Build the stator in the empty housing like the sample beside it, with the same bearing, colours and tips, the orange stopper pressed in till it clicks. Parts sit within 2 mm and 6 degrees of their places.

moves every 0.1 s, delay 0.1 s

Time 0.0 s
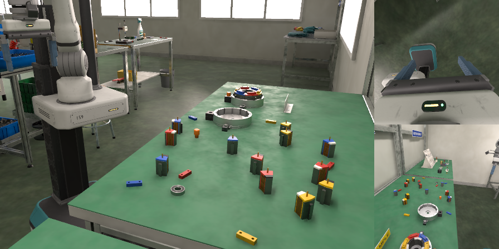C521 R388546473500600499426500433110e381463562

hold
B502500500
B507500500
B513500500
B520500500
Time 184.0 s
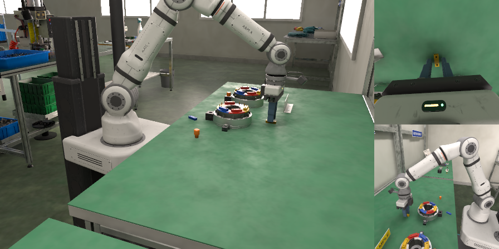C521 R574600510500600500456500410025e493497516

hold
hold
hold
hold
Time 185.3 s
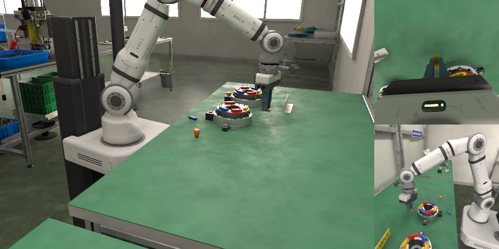C521 R564586511502600500430501429011e477488517

R457489506500541501500
R458497505500541500500
R458499505500541500500
R458502505501541500500
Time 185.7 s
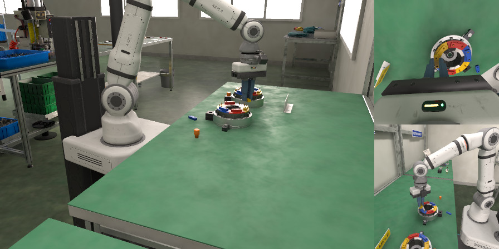C521 R547581514501600500402501478011e461483519

R460504506501539500500
R466505505500533501500
R474504503500526501500
R484503501500516500500
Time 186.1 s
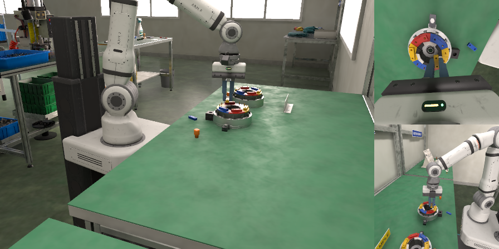C521 R532583516501600500404501529011e449481519

R492502500500508500500
hold
hold
hold
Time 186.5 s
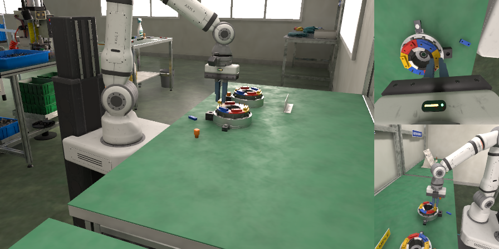C521 R529584516501600500408501539011e447481519

hold
R500501500
R500502500
R500504500
R500504500
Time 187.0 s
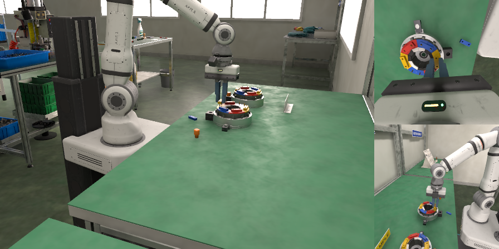C521 R529584516501600500408501539011e448481519

R500505500
R500504500
R500505500
R500504500
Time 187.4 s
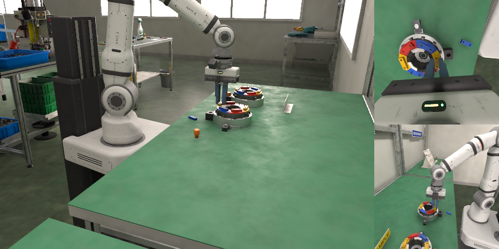C521 R529586516501600500408501539011e449481519

R500503500
hold
hold
R500501500500500500510
R500501500500500500507
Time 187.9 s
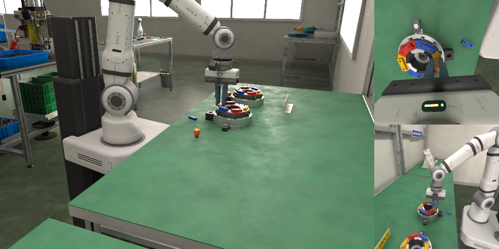C521 R529587516501600500408501539011e449481519

hold
hold
R500499500
R500496500
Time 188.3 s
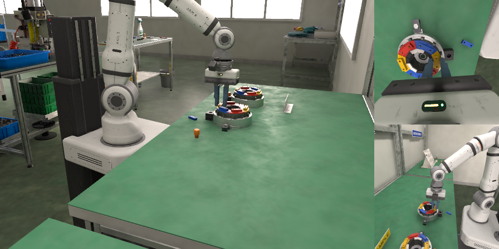C521 R529588516501600500408501539018e450481519

R500493500
R498488498500498500500
R496485494500495500500
R490488482500486500500
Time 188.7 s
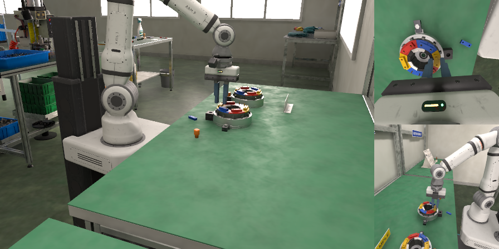C521 R528583515501600500407501536018e446481519

R483494469500476500513
R476499455500465500500
R471503446500457500500
R469509441500454500500
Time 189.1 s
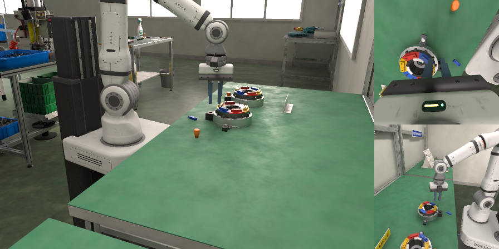C521 R519582499501600501400501492027e439481520

R469515442499454500500
R473520451499460501500
R478520461499469501500
R487515475499481500500
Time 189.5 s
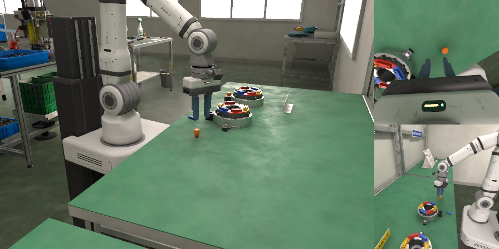C521 R508589479501600501420501441031e441481519

R493508488499490500500
R498503496
R500501499
hold
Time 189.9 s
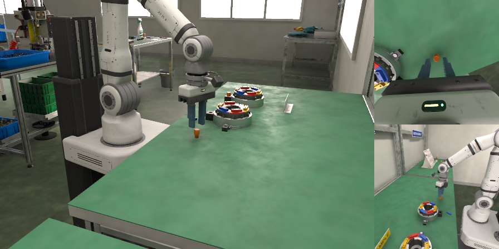C521 R506592476501600500425501434031e442481518

hold
R500504500
R500509500
R500512500
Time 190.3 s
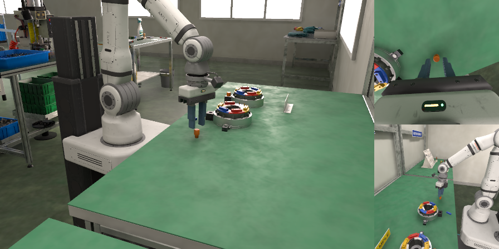C521 R506593476501600500425501434031e442481518

R500512500
R500509500
R500505500500500500469
R500502500
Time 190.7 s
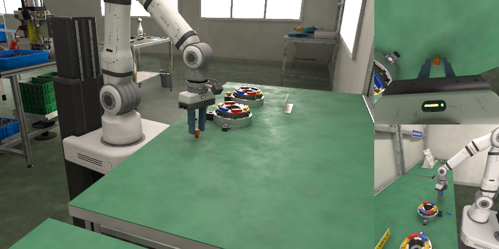C521 R506597476501600500425501434030e445481516

hold
hold
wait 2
R500499500
R500495500
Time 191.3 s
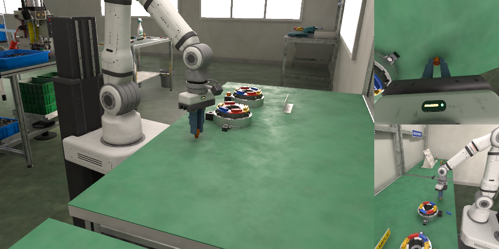C521 R506597476501600500425501434016e445481516

R501489501
R503476507500498500500
R505464516500495500500
R509460532500491500500
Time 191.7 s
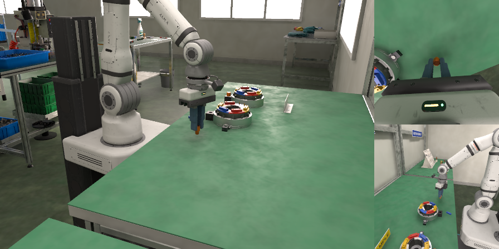C521 R507593477501600500426501433016e442481518

R514464546500487500500
R518477557500484500500
R519489562501482500500
R519497562501482500500
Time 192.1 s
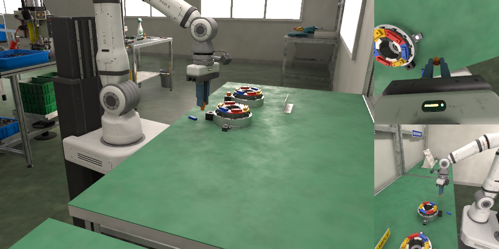C521 R513578497501600499440500420016e432481522

R517501558501483500500
R513508545501487500500
R509515530501492500500
R505524515501496500500
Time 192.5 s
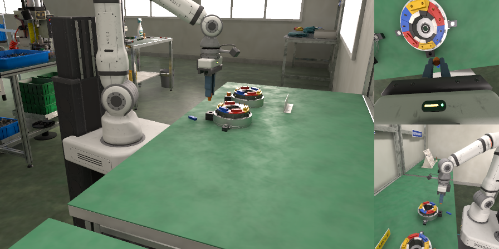C521 R520579518501600499458500409016e437481520

R502528506
R500523501
R500514500
R499506500
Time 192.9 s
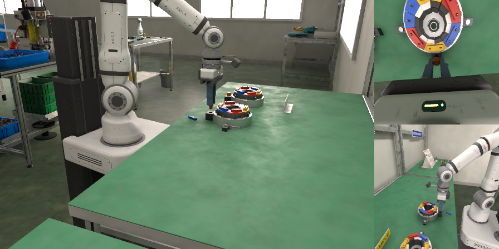C521 R521589520501600500460500408016e442481520

hold
hold
R500500500
R500502500
R500504500
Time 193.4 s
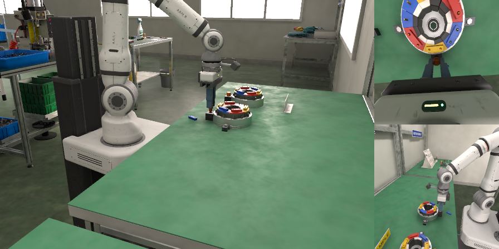C521 R520590520501600500460500408016e442481520

R500505500
R500505500
R500505500
R500505500
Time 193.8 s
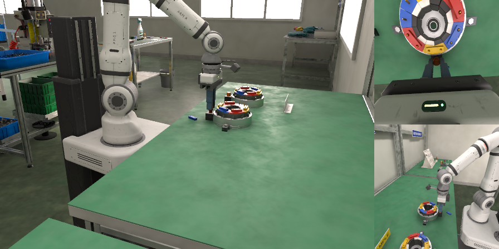C521 R520592520501600500460500408016e444481520

R500506500
R500506500
R500505500
R500507500
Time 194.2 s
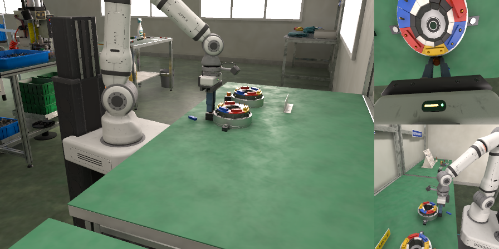C521 R521594520501600500460500408016e445481520

R500509500
R500511500
R501500500
hold
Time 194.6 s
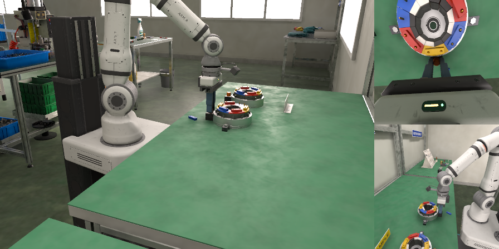C521 R521594520501600500460500408016e445481520

hold
hold
hold
hold
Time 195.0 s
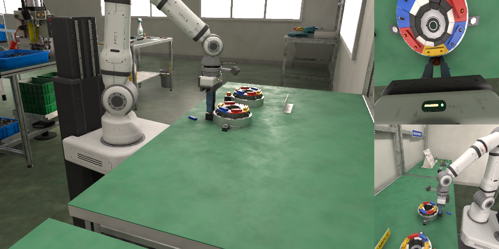C521 R521594520501600500460501408016e445481520

R500499500
R500498500
hold
hold
R500500500
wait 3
R500500500500500500510
R500500500500500500507
hold
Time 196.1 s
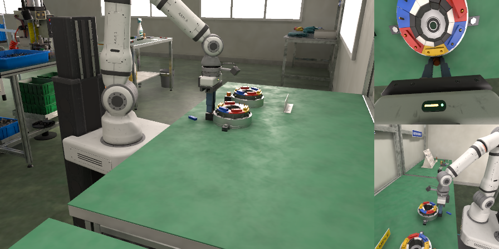C521 R521594520501600500460501408026e445481520

hold
R500498500
R500494500
R498490500500501501500
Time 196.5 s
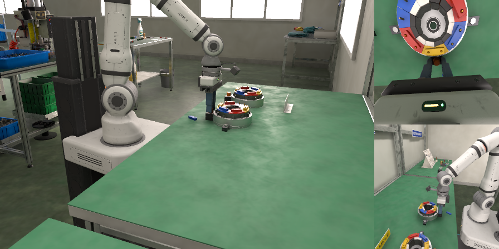C521 R521593520501600500460501408023e444481520

R494488500500505501500
R487489500500511500500
R475493499500521500500
R467501499500527500500
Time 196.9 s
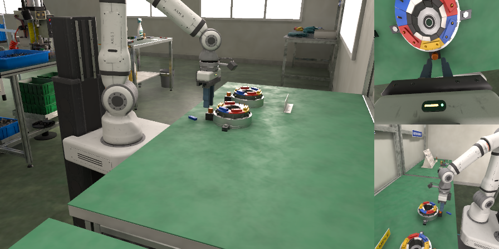C521 R515589520501600500446500416023e437481520

R467512499500527500500
R474517499500521500500
R486516499500512500500
R495510499500505500500
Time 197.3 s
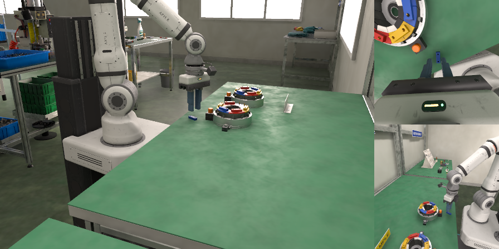C521 R505594520501600500424501435023e429481520

R499505500
hold
hold
hold
R503496500500500500540
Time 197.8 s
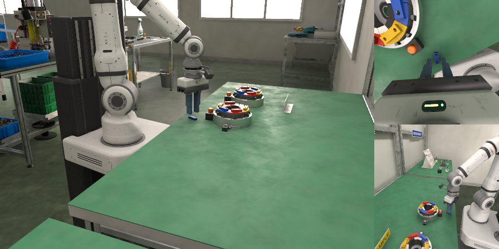C521 R504596520501600500423501436023e430481520

R507489500500500500540
R519477500500500500540
R529466501500500500540
R536459501500500500534
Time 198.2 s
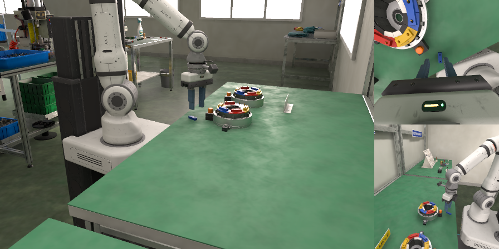C521 R511587520501600500423501436045e431481520

R534460501
R524471501
R514483501
R505493500
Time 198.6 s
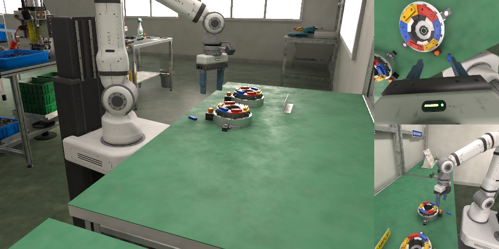C521 R521575520501600500423501436070e435481520

hold
hold
hold
R499502500500500500460
R497506500500500500460
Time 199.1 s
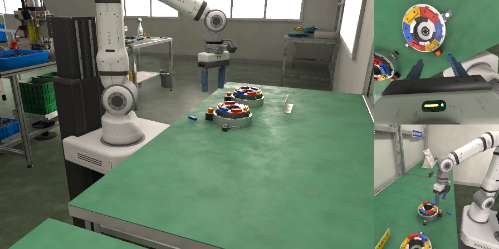C521 R522574520501600500423501436070e436481520

R490515500500500500460
R481523499500500500462
R473531499
R468535498
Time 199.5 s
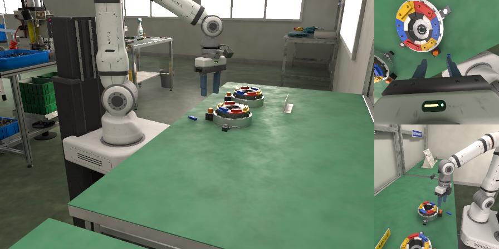C521 R517581520501600500423501436040e433481520

R470533499
R475528499
R485519500
R493510499
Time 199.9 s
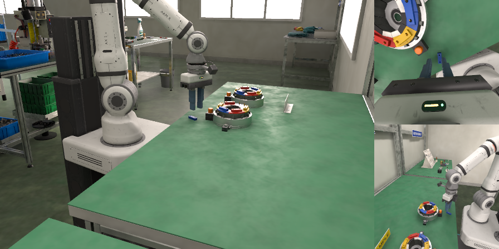C521 R506593520501600500423501436025e430481520

R499503500
R500501500
hold
hold
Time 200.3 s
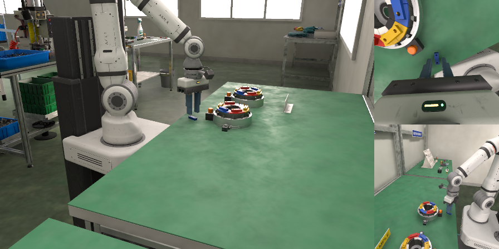C521 R505596520501600500423501436025e430481520

R502495500500500500540
R506489500500500500540
R517477500500500500540
R528466501500500500540
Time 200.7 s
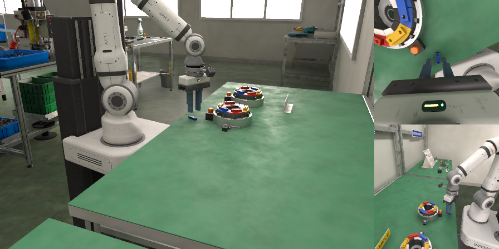C521 R507591520501600500423501436035e430481520

R536459501500500500535
R536460501
R526471500
R514483500
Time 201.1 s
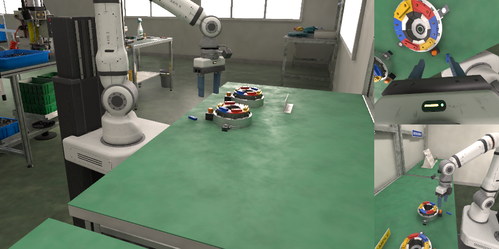C521 R520577520501600500423501436067e434481520

R505493500
hold
hold
hold
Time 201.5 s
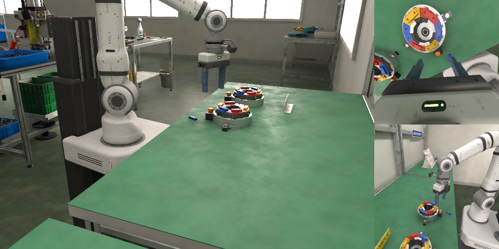C521 R522574520501600500423501436070e436481520

R498502500500500500460
R496505500500500500460
R490514500500500500460
R482523500
R473531499500500500464
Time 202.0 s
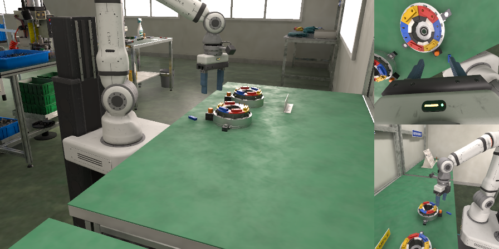C521 R520577520501600500423501436061e435481520

R468535499
R469533499
R475528500
R485519500
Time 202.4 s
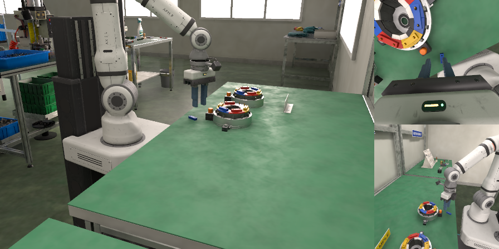C521 R507592520501600500423501436025e430481520

R494510500
R499504500
hold
hold
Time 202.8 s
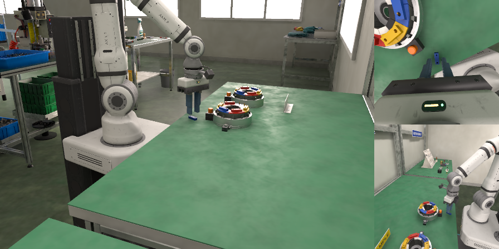C521 R505596520501600500423501436025e431481520

hold
R502495500500500500540
R506489500500500500540
R517476500500500500540
R528465500500500500537
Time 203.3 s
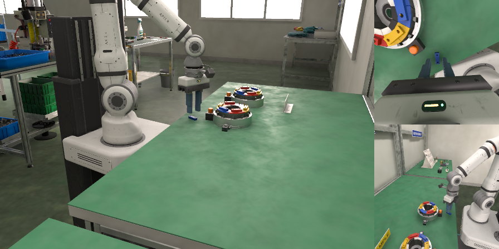C521 R506593520501600500423501436038e430481520

R535459501
R535461501
R526471501
R515483500
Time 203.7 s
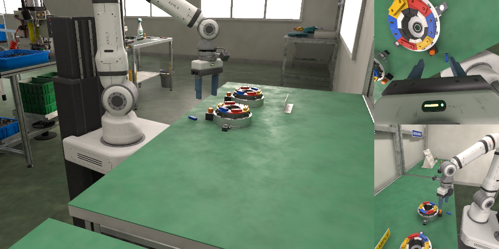C521 R520577520501600500423501436070e435481520

R505493500
hold
hold
R499502500500500500460
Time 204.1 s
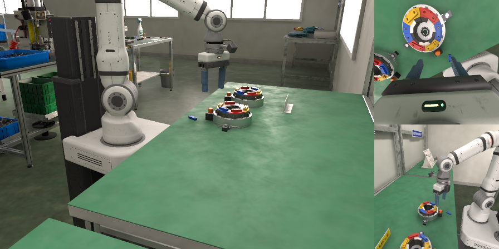C521 R522574520501600500423501436070e436481520

R497506500500500500460
R489515500500500500460
R481523500500500500465
R472530500
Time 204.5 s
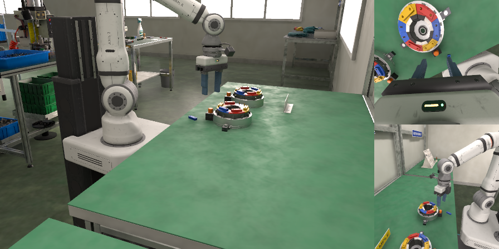C521 R518580520501600500423501436042e434481520

R468535499
R470534499
R476528499
R485519500
